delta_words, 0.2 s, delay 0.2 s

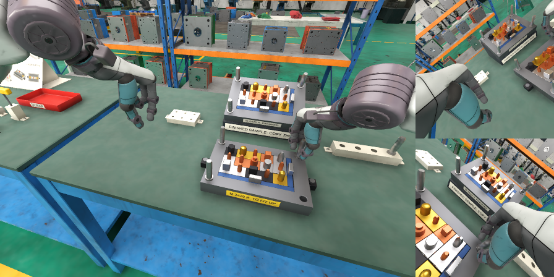R 268 359 417, 2 100 3, 2 -3 100, 21, tips 21 35 153, 35 76 154, 9 77 154. L -162 255 417, 0 100 0, -44 0 -90, 6, tips 21 -39 153, 23 -78 155, 9 -54 92. Base. Camera 425, 0 61 79, 100 0 0

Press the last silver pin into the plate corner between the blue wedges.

R right 5 up 54 ccw 1 open 7t500498501i499506500m500505500 L right 0 close 1t500501500i500501500m499500500 B500500500
